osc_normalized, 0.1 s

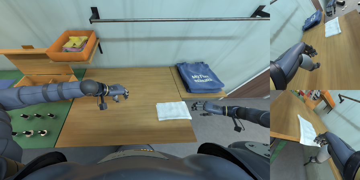R 350 -468 831, 20 28 -94, 44 83 35, 61, tips 15 9 124, 21 84 125, 4 85 125, -13 85 121, -27 87 110. L 408 64 962, 5 -9 -99, -45 89 -10, 31, tips 15 -24 125, 21 -69 126, 4 -70 125, -13 -70 122, -28 -73 110. Base. Head -3 54. Camera 123 -4 1455, 58 -3 -81, -5 -100 0

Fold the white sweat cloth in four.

[0.009, 0.007, -0.006, 0.039, -0.060, 0.063, -0.31, 0.000, 0.000, 0.000, 0.000, 0.000, 0.000, 0.000, 0.000, 0.000, 0.000, 0.007, 0.000, 0.000, 0.000, 0.000, 0.000, 0.000, 0.000, 0.000, 0.000, 0.000, 0.36, 0.000, 0.000, 0.000, 0.000, 0.000, 0.000, 0.000, 0.000, 0.000, 0.000, 0.000, 0.000, 0.000, 0.000, 0.000, 0.000, 0.000, 0.000, 0.000, 0.000]
